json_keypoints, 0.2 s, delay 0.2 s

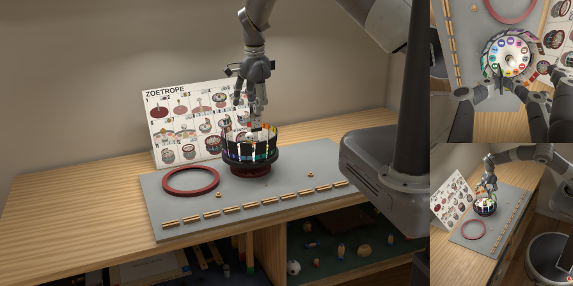R 610 227 1004, 6 1 -100, 99 14 6, 0, tips 0 -12 175, 30 96 176, 0 8 177, -30 94 176. Base. Camera -548 529 1414, 91 -13 -40, -17 -98 -7
{"arm": {"points": [602.0, 226.4, 1123.4, 599.9, 225.6, 1003.0, 619.7, 228.5, 1004.3], "thumb": [0.0, -12.1, 174.7], "index": [30.3, 95.5, 175.8], "middle": [0.0, 8.5, 177.2], "ring": [-30.3, 94.4, 176.2]}, "base": [0.0, 0.0, 0.000]}

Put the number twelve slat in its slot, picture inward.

{"arm": {"points": [707.5, 250.1, 1106.4, 703.6, 249.3, 986.0, 723.5, 252.5, 987.0], "thumb": [0.0, 7.7, 164.5], "index": [30.3, 94.7, 176.2], "middle": [0.0, -21.9, 158.8], "ring": [-30.3, 94.6, 175.8]}}
